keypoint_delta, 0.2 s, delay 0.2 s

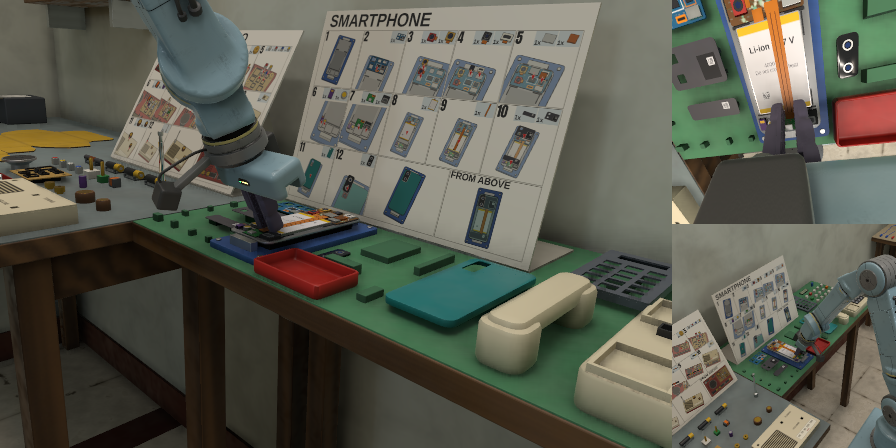R -76 184 650, 29 91 31, 72 0 -70, 10. Camera 222, 1 28 96, 100 -4 0

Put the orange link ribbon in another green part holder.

R500498500503500497496500504
